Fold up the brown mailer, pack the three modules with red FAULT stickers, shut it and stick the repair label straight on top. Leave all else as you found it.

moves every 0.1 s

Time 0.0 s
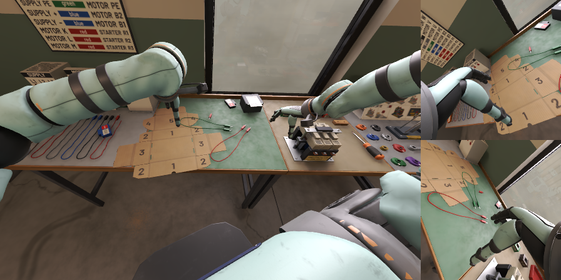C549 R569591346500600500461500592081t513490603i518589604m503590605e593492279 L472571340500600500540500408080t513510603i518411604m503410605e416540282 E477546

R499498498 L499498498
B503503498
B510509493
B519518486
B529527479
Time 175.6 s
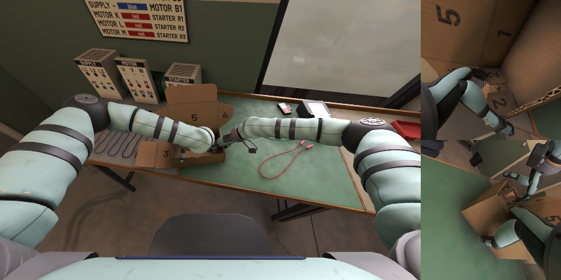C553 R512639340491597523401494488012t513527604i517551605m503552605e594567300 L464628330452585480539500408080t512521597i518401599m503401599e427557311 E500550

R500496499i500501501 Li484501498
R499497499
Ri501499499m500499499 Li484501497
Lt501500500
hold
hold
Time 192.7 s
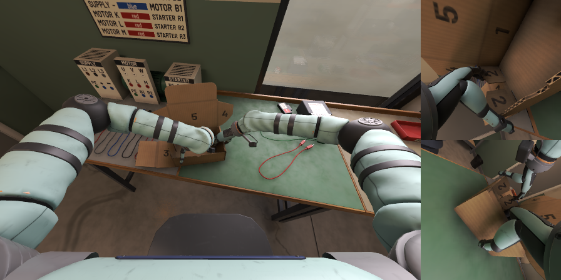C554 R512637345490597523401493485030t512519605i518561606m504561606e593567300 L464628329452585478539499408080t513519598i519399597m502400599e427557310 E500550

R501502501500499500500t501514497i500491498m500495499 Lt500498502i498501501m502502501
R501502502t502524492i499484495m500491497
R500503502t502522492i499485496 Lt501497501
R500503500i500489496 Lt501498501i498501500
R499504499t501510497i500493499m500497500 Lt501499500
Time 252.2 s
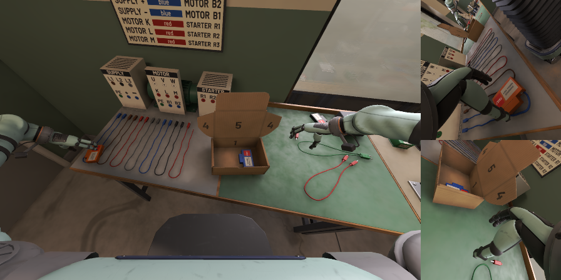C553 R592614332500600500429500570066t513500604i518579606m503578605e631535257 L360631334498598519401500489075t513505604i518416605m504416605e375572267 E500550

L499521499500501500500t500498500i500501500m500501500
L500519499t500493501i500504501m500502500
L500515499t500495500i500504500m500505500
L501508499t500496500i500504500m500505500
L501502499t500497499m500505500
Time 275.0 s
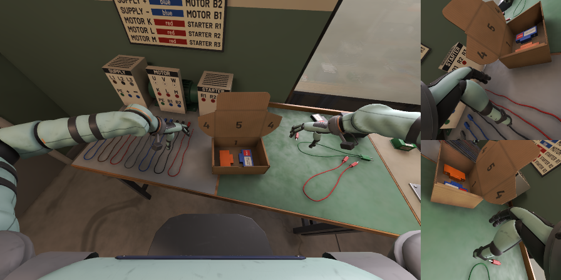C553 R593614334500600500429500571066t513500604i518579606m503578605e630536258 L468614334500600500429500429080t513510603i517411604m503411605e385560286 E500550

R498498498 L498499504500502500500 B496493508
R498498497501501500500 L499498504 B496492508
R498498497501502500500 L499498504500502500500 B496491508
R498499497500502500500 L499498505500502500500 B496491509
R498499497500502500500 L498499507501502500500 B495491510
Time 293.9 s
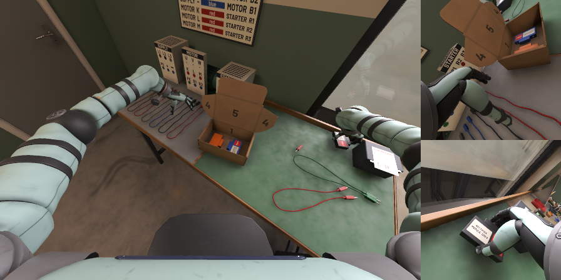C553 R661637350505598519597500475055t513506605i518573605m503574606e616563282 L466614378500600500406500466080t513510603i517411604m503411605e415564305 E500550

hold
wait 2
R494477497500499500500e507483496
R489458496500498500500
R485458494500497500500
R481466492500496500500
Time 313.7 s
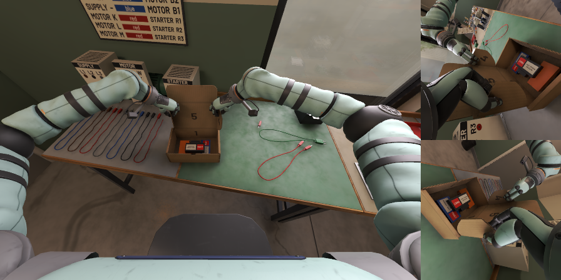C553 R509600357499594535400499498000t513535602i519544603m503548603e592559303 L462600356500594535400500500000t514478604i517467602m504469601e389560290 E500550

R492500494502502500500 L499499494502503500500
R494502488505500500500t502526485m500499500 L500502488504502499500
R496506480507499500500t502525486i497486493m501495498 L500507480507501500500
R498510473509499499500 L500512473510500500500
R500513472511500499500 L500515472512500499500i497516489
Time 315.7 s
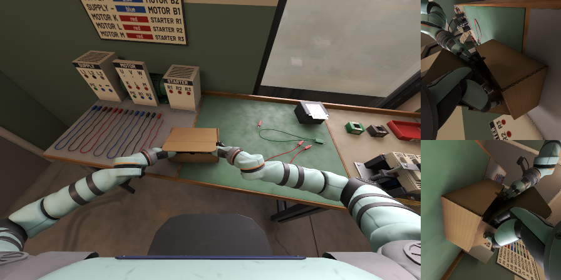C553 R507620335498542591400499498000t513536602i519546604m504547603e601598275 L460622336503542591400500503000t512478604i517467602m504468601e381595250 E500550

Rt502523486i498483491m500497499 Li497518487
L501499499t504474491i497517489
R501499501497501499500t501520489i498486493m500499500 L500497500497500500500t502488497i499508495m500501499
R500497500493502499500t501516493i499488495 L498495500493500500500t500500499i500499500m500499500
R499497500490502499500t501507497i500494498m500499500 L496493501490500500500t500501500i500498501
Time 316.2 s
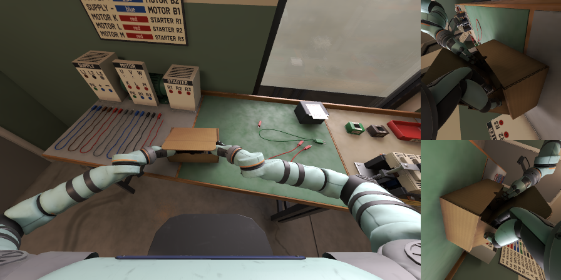C553 R507619335499548588400499500000t512536602i516546604m504548604e601597277 L459621336502548588400500502000t512480604i517467602m504468601e380592252 E500550

R499496500489502499500t501500500i501500500m500499500 L495492501489500501500t500499500i500499500
R499495500489502499500t501499500i501500500m500500499 L495491501489501501500t500499500i500499501m500499500
R498495500489501499500t502501499m500499499e498486516 L495490500490501500500t500501499i500498501m500497500
R498493498492501499500t502501499i500500499m500500499e498487513 L494489499493500500500t501504500i501488503m500487502
R499491495495501500500t501500499i500501499m500501500 L494488496496500500500t501500500i501488502m500486502
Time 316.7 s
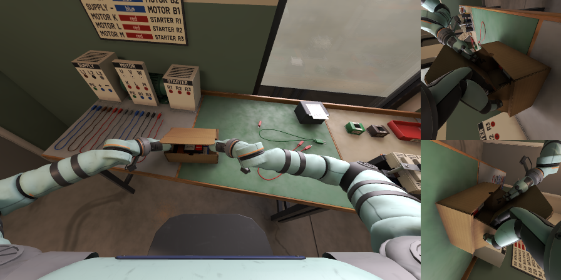C553 R506617334502562578400500502001t512534602i517547604m504548603e600591283 L456617335502562578400500503009t512482604i517461605m504460603e375579260 E500550

R500488488t501493501i501507500m500507501 L496485489498500500500t501503501i501484502m499477502
R502483481i501506501m500505502 L498482480t500497500i500490500m499491501
R505481478t501487502i501510501m500510501 L496482478t500503500i500489500m499492501
R508484480t500494502i500503501m499503501 L493485481t500500501i500494500m500499501
R520490487t500491501i500506500m499507500 L481489488t500506501i500491500m500494501
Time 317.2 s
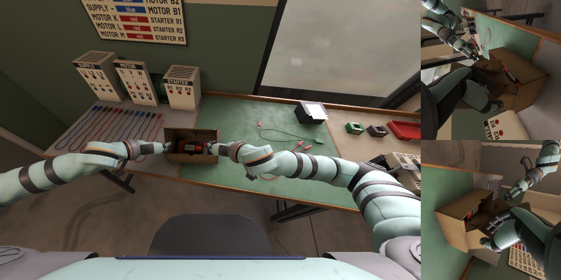C553 R509609325501563578400499502021t513523604i518556605m504556605e602589283 L453609327502563578400500503026t512483605i518445605m503444605e370570255 E500550

R536495494t500498501i500501501m500501501 L466494496t500501500i500496500m500497500
R536496499499501500500t500493500i500506500m500506500 L465496500499500499500t500503500i500494500m500494500
R526495501498502501500t500499500i500501500m500501500 L473495501498501497500t500498500i500499500m500499500
R514494503496503503500t500494500i500506500m500506500 L483494502497501495500t500501500i500496500m500496500
R505495503495504504500t500495500i500505500 L491493502497500494500t500499500
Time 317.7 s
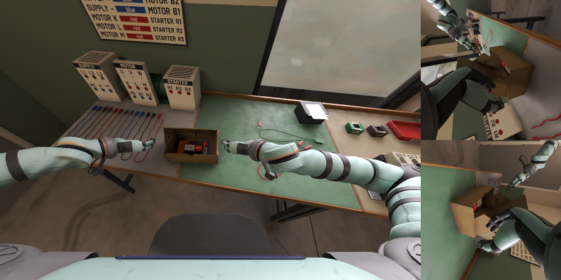C553 R522607325502566575400497506032t513517604i518562605m504562605e615580275 L438607327507565575400506504033t512485605i518439605m503439605e366548250 E500550

R501495503495504503500 L497493502497500493500
R501494502496504503500m500502500 L497493501496500493500
R501494502496504504500 L496492501496500493500
R501495501495503504500 L497493499496500493500
R501495501495503504500 L497494499496500494500
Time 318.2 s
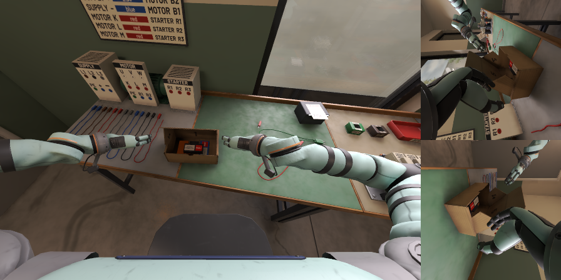C553 R523605326502573568401491513039t513514604i518565605m504565605e615579276 L436604328516569571402520502034t513484605i518437605m503437605e368535254 E500550

R501492503492506506500t500498500i500502500m500503500 L497490500494501490500t500501500i500499500m500499500
R501486508485512511500 L497483501490502481500
R500482511480515514500t500496500i500504500m500504500 L499476502485502474500t500502500i500498500m500498500
R499482512480515515500 L505471503483502470500
R498483511481514514500t500496500i500504500m500503500 L511470504483502470500t500503500i500497500m500497500
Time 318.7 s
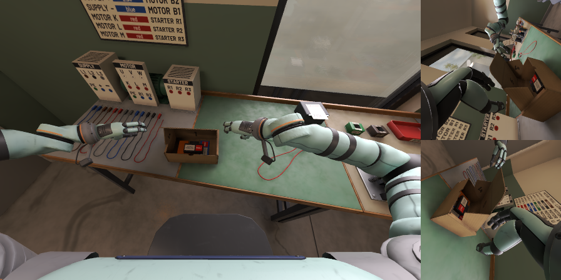C553 R522599331497591542411478541046t513510604i518569605m504569605e614575281 L438593329548570553419559495038t512486605i518435605m503435605e369531255 E500550

R496484510482514514500t500496500i500503500m500503500 L516472504484502471500i500498500m500498500
R495484509482514514500t500496500i500503500m500503500 L521477504486501473500i500498500m500498500e505505519
R494485509483513513500t500496500i500503500m500503500 L525484504489500477500
R495487509485512511500i500503500m500503500 L528489503491501482500t500501500i500499500m500499500
R495488507488510509500t500497500i500504500m500504500 L527491501492501486500i500499500
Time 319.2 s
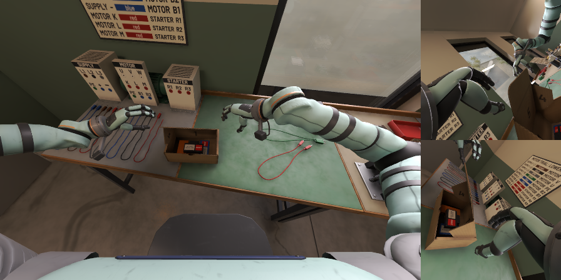C553 R519591335481597514431477568056t512505604i518573605m503573605e611571286 L451582330576554536450584480042t512488605i518433605m503433605e372534264 E500550

R496492503491507507500 L520494499495500490500
L510497498498500495500
R501498499
hold
L501498499
hold
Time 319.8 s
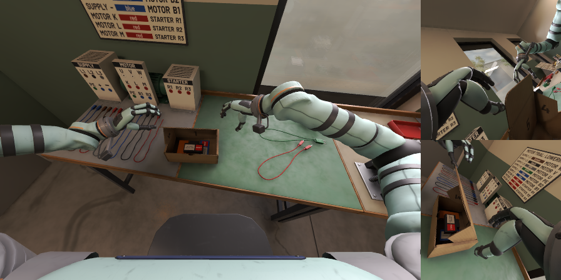C553 R518590336477597509435478572059t512504604i518576605m503576605e610570288 L455581330580550534456587477043t512488605i518433605m503433605e373536268 E500550

hold
R502499499 L501499499
R502499499
L501498499
L501498499
hold
Rt500499500 L501499499
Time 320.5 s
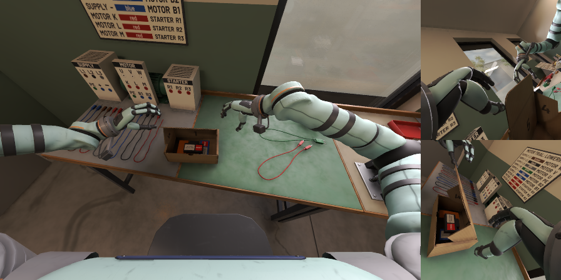C553 R518590336477597509435478572059t512504604i518576605m503576605e610570287 L455581330580550534456586477043t512488605i518433605m503433605e373536268 E500550

Ri500501500 L504504497502501499500
L508511494504502499500
Rt500498500m500501500 L512514495504502500500
R500499498500501500500t500499500 L515514499504502501500
R501499497t500498500i500501500m500502500 L519513504504502501500
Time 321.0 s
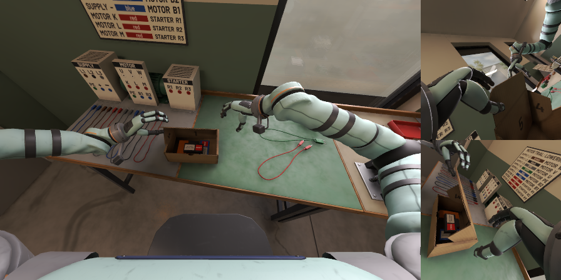C553 R518590336478597510435478573062t512502604i518576605m503576605e610570287 L461588329581547534455588484043t512488605i518433605m503433605e375541272 E500550

R501498497t500499500m500501500 L522511507503501501500t500499500i500501500m500501500
Rt500498500i500502500m500502500 L519509507503501502500
R500498498t500499500m500501500 L513506504504503502500
R500499497500501500500t500498500i500502500m500502500 L506503500511506504500t501497500i500502500m500501500
R500499497m500501500 L502502496519510507500t500499500i500501500
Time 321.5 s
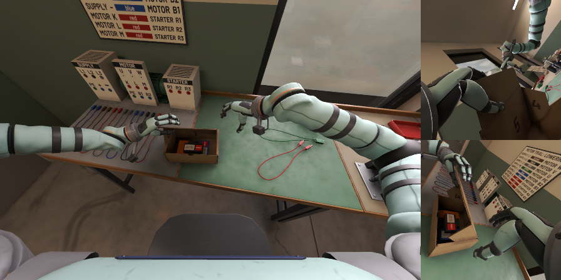C553 R518590335478597510436478574066t512500604i518579605m503578605e610570287 L468593332581547535450587500040t513487605i518434605m503434605e379547280 E500550

R500499497m500502500 L500501495524511509500t500497500i500502500m500501500
R500498497m500501500 L500501495527508508500t501489498i500507499m500504499e503499504
Rt500499500i500501500m500502500 L500503494528505505500t500499500i500501500m500501500e501504501
R500499498500501501500m500501500 L500505493528503503500i500501500m500501500e499510498
Rt501498500i500502500m500501500 L500506493529502501500e500513499
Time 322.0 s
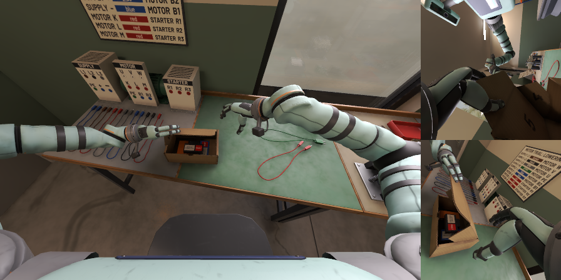C553 R518591335477597510437478574069t512498604i518580605m503580605e610570287 L468595330581534547444568547035t516484605i517436605m503436605e380550281 E500550

R499498498t501499500 L500507494530502499500t497502500
R499498498t500499500m500501500 L500509495532501499500i501501500m500501500
R498499498 L500511494534501499500t493501500
R491501497501501500500 L500512495536501498500i502501500
R482502496503501500500 L500512497537500498500t491501499e505522501
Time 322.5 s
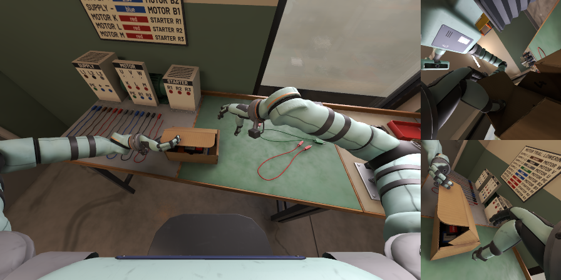C553 R515591334477597511437477575071t512497604i518581605m503581605e608571288 L468601328583497556447529580036t517485605i517436605m503437605e380561280 E500550

R473504495504500500500 L500512499537500499500t490501499i502501500e507519503
R465506493504500500500 L500511502537500499500e508519503
R459507492504500501500 L500509503533499499500t489501499e507517503
R456508492505500501500 L501507503528499499500t489500499e507514503
R457507492505500501500 L501505503523499500500e506510503
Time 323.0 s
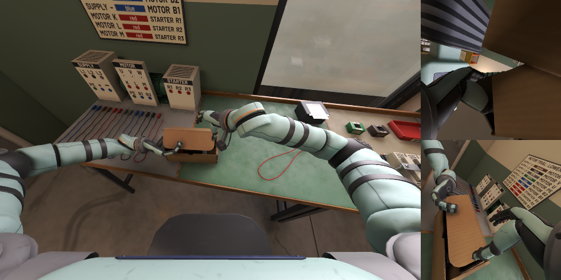C553 R496595331477596518438471573072t512497604i518581605m503581605e592580295 L468605328582466545448484584036t514485604i517437605m503437605e384570281 E500550

R460506492505500501500 L500503502518499500500t490500499
R467506493504500501500 L501501500511500500500i502500500
R475504494503500501500 L501498500505500500500
R486502496502500501500
R495500498
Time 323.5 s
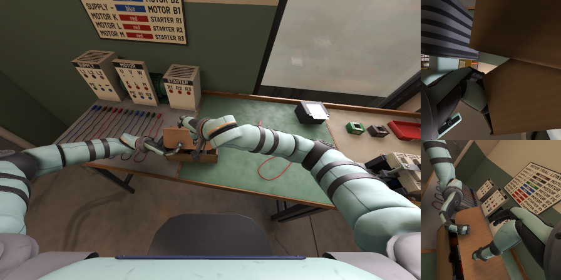C553 R480598329476594524438466571072t512497604i518581605m503581605e577586298 L468606329582457539447470580036t513485604i518437605m503437605e386572281 E500550

L502498499
Lt491500500
hold
hold
R502498499 Lt492500499
hold
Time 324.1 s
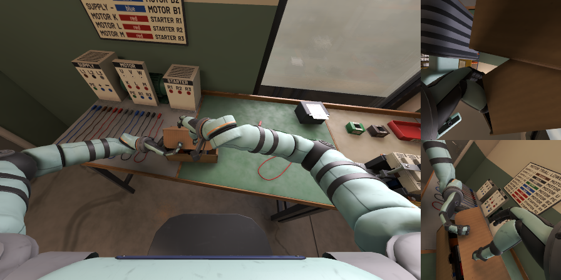C553 R480598329475594524438466571072t512497604i518581605m503581605e576586298 L468606329582458539447470580036t512485605i518436605m503437605e386572281 E500550

R502498499
hold
hold
R500503506497500499500
R499507513495500497500 L501498500500500501500t492501499i501499500m500499500
R499506513495500497500 L501495502495500500500
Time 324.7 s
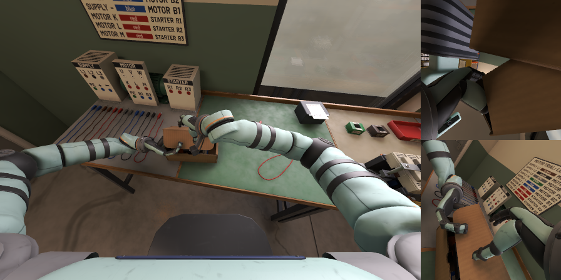C553 R479600333478596519437471572072t512497604i518581605m503581605e575585299 L468606330582459539447472580036t512485604i518436605m503436605e386572282 E500550

R500505510496500498500 L500490505488501499500t493504499i501497500m500497500
R501502505497500499500 L499482509475502497500i501497500
R501501501 L498478511465503496500t493505499i501496500
L496487502473504495500t493506499i500497500m500498500e501493504
Ri500497501 L493497492486503495500t493508500i499498500m500498500
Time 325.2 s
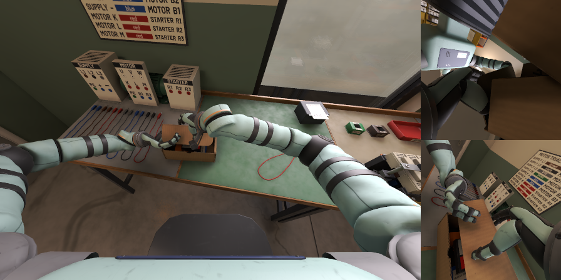C553 R479601335480597515437475574074t514497604i518585605m503581605e574583301 L466601333582474551452515586041t512487604i519432605m503433605e385569283 E500550

L488504487494502497500t493508500m500498500
Ri500496501 L483506485497501498500t494506500
Rt497500500 L476505487
Ri500497500 L471504490t501500500i500501500
Rt496502500 L465500496t504492500i500504500m500502500
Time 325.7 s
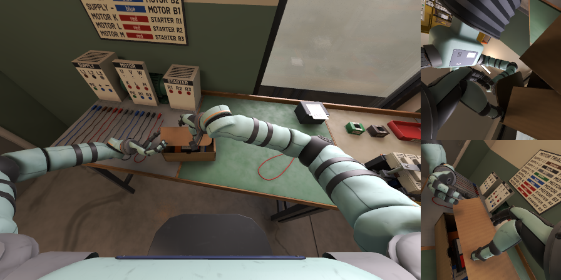C553 R479602335480597515437475574073t514496604i518581605m503581605e575584301 L453604327582474551453520586050t508495604i518432605m503432605e381569278 E500550

L462496502t506483499i500509499m500505499
L466495511500500500500t505475497i499515498m500508499
Rt496503501 L474495518497499501500t502500500i500500501m500501500e503497506
L486497522486496507500t501505501i500495501m500499501
Rt495503501 L495499524475493513500t500508502i500494501m500500501
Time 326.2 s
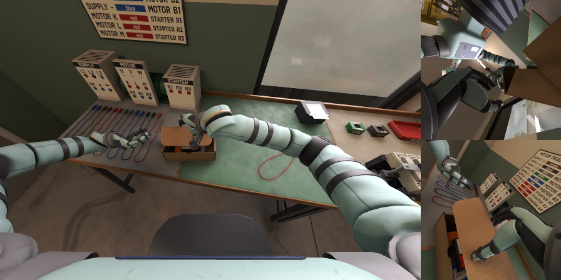C553 R479602335480597515437475574073t514496605i518581605m503581605e575583300 L438603336582488557448529581035t513484604i518437606m503435605e380566277 E500550

Ri500499501 L498501526465490518500i500499500
Rt496503500 L499502529458487522500t500497500i500503500
Rt496503500i500500501 L502504534454486524500t500495500e507459516
Rt499502500i500497500m500499500 L506507539454487523500t500489498i500507499m500503499e519465527
Rt500506501i500495500m500497500 L510507537461489520500t500496500i500504500m500505500e526474531
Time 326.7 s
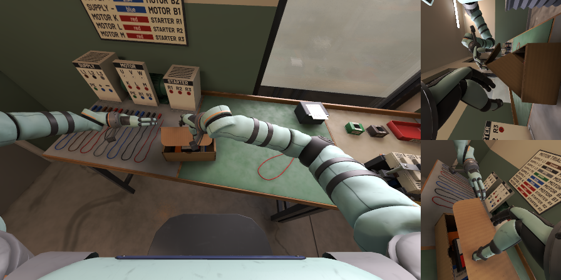C553 R479602335480597515437475574072t512497605i517581606m503581605e575584301 L438609355557564551418547532025t513478604i518441605m503439605e382548284 E500550

Rt501506501 L513508531469490517500t501491498i500507499m500504499
Ri500496500 L513508528473492515500t500502500i500500501m500501500
Rt499506501i500496500m500498500 L516509527474493513500t500498500i500502500m500501500
L525514526477493512500t500493499i500505499m500503500
Rt499504500i500498500 L537520523482494510500t500502501i500501500m500501501
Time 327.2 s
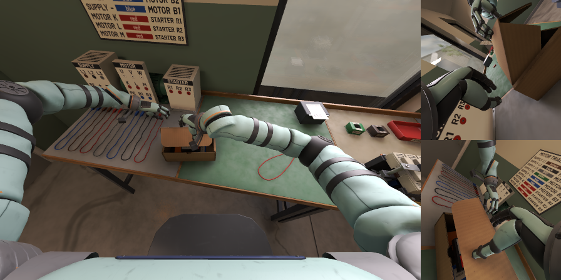C553 R479602335480597515437475574066t514499605i517577605m503577605e574584300 L447617370532593519405532499015t513473604i518447605m503443605e403543302 E500550

Rt499502500 L552523513490497505500t500495499i500504499m500502500
Rt499501500i500499500 L560524501497499502500t500505501i500497501
L550520491
L535514486m500501500
R500500499502500500500t498501500 L522509484i500499500
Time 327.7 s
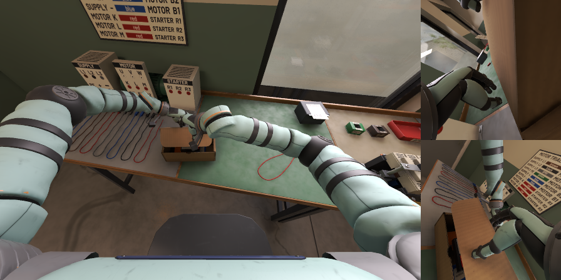C553 R479602335480597516437475573066t515498605i517577605m503577605e574584300 L471628368528595514404529496019t513477604i518444606m503444605e418550308 E500550

R500502500504500499500t498500500i501500500m500501500 L513505485
R500506502507500496500i500504500m500504500 L506502490
R499509504508500493500
R499511504505500490500
R499510505501500489500t497500500i500502500
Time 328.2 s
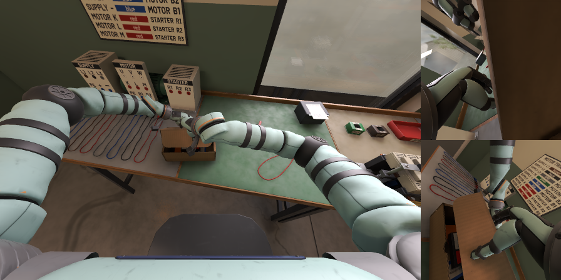C553 R479607337492597524434476571072t516497605i517581605m503581605e571584301 L473629366528595514404529496020t513477605i517445605m503444605e417549308 E500550

R499508505500501490500t496500499m500501500
R499505505500501491500
R500504503500500494500t495502499
R501504501501500496500t494503500
R501506499504499498500t494504500 Li501500500
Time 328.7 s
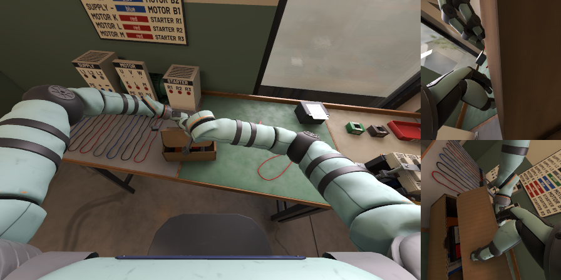C553 R478610339504597525433484572075t515495604i517583605m503582605e566582303 L473629366528595514404529496020t513477605i517444605m503444605e417549308 E500550

R501508496507498500500t493504500i501498500
R502511493509498503500i501497500
R502513491509497505500t493504501
R502513491508497506500i501496501e513512491
R502512491507497507500i502496501
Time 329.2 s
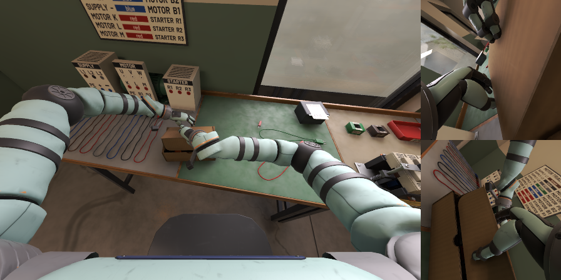C553 R478616335496591540432468566073t513497605i517584604m503582605e570588298 L473629366528595514404529496020t513477605i518444605m503444605e417549308 E500550

R502507493504497504500i502495501
Rt495503500i502495502
Ri502494502
hold
R500499499500499501500t498501500i502496501 L499498499500499500500
R501499498498497502500t500506501i501494501m500498500 L490493503500496500500e497495499
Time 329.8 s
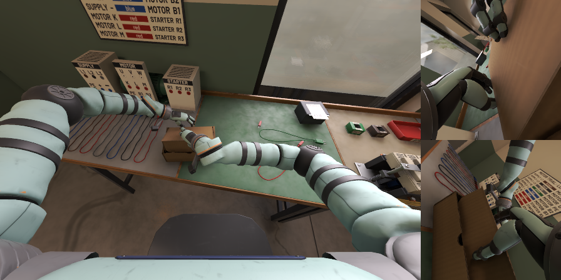C553 R478617335493590542432464564073t512497605i517584605m503582605e572591296 L473629365528595514404529496020t513477605i518445605m503444605e416549308 E500550

R501498497496495504500t500507501m500497500 L480487506501493500500e490490497
R501498496495494505500 L474483505501493500500i499500500
R501498495494494504500 L470481501500496500500
R501498495493495502500 L464478497
R501499495492497500500t498504500i501495501 L460476494
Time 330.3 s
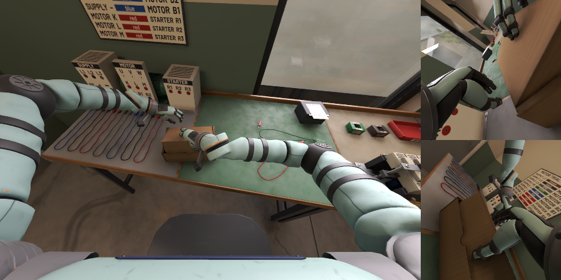C553 R478616333483593532430466562069t514500605i516584605m503579605e577587297 L457620367527595517405529487020t513477605i517444605m503444605e407541304 E500550

R500502494488499497500t499500500i500498500 L459477492
R500505493484500495500t500498500i500501500 L459479491500499500500m500499500
R501506494484500494500i500501500 L464483488500498500500
R501507496487500495500 L469487485500496501500t500501500i500499500
R501508497489500495500i500499500 L474491475501490502500m500499500
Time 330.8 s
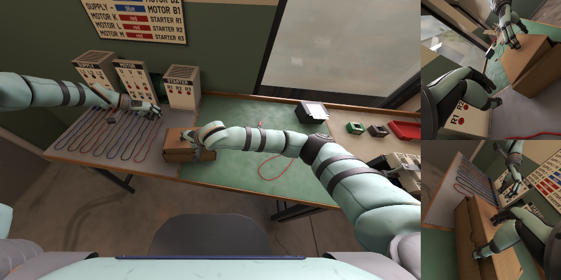C553 R479620330490599507428487568071t513499605i516585605m503581605e574582301 L437611362526595518406529484020t513477605i517444605m503444605e395533294 E500550

R501508498491499495500i500498500 L478492466502483503500t500502500i500498500m500499500
R500505498494499497500 L482492460503479503500m500499500
R501504498497500498500m501497500 L485493458503478503500t500502500i500498500m500498500
R501503498 L489495464502481502500
R501502499m501496501 L493496473501485502500
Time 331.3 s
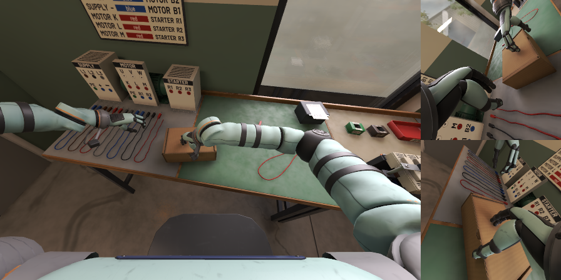C553 R479623329495600498427498568070t513499605i516583605m503580605e572580303 L426608343512594531416526452025t513479605i517442605m503442605e376526270 E500550

L497498486500492502500
L500499496
L501499499500500500500
hold
hold
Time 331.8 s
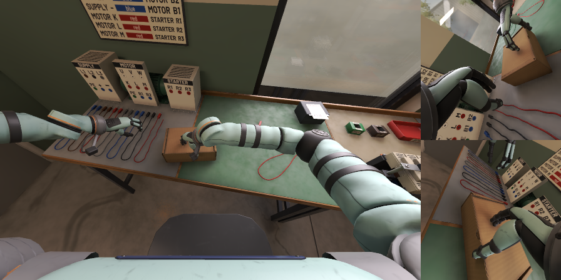C553 R479623329495600498427498568069t513499605i516583605m504579605e572580303 L425608340508594532420525446026t513480605i517441605m503441605e374526265 E500550

R503491499t499499499i501496500 L508499501498495499500
R506482499t499500500i501496501 L515499503496488499500
R508480500t500512501i501490502m500496500e506485505 L519499503494485499500
R510485500t500520500i500487501m500493499 L521500502493483499500
R516490502501501501500t500501499i501497499m499498499 L523500503493482498500
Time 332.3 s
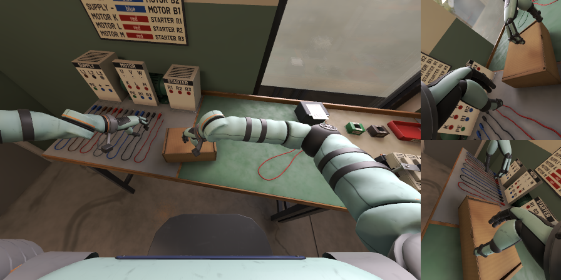C553 R482617329495600498427498568054t513507606i517574606m504574606e575575304 L432608341504597525434521428026t513480605i517441605m503441605e375528269 E500550

R524494504503503501500t500496499m499499500 L524500503493481498500i500501500m500501500e510505521
R534496506505505502500t500494499i500504499 L524500504493480498500e513503524
R544496508506506502500t500500499i500499500m500499500 L524500504493480498500
R553497510507507502500t500502500i500496501 L523500504493481499500
R559497512508509503500t500510500i500490500m500495500 L521499504494483499500t500499500
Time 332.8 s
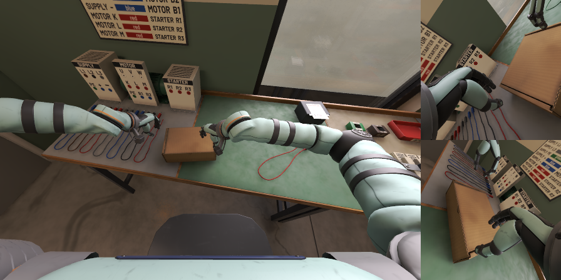C553 R502615334492599508434489574054t513506605i518572605m503573605e594575297 L444609343501599512466511407025t513480605i517442605m503442605e382530281 E500550

R565498513509510503500t500502500i500499500m500499500 L519500503495484499500
R569498514511511503500t500509499i500495499m500497499 L517500502495486499500
R572498515511512503500t500499500i500501500m500499500 L513499501496488499500
R575499515511512504500t499500500i500499500m500497500 L509499501497491499500
R576499515512512504500t500498500e535487452 L505499500
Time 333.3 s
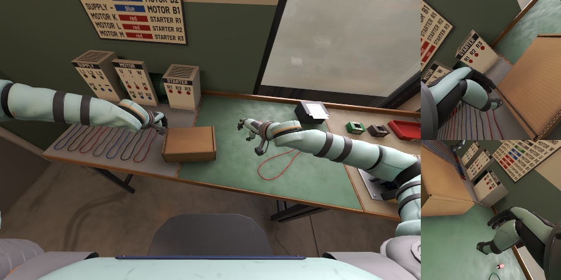C553 R540614343489595529452469582044t513512605i518568605m503569605e620572273 L452610345502600503490503401024t513479605i517442605m503442605e390530290 E500550

R577499516513512503500t500501500i500498500m500498500e528487455 L502499499500499500500
R575499516512512503500t500503500m501500500
R574500516511512504500t500510499i500494500m500498500
R572501516511512504500t500501500i500499500m500499500
R572503516512512503500t500508499i500494500m500496500
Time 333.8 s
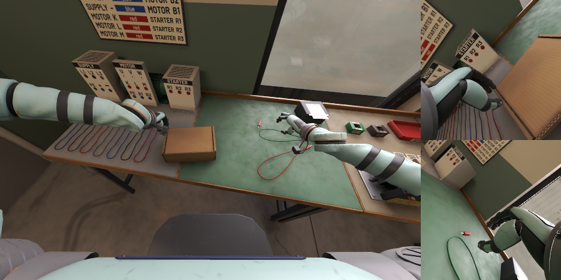C553 R581614353491586551473449582035t513517604i518564605m504567605e630569252 L452610345502600503491503400024t513479605i517442605m503442605e391530291 E500550

R577507518513513503500t500499500i500499500m500498500
R584512519513514504500t500502500i500497500m500495500
R585517519513514505500m500499500
R581519517513514504500t501508499i500494499m500498500
R567518514511512503500t500502500i500497500m500496500
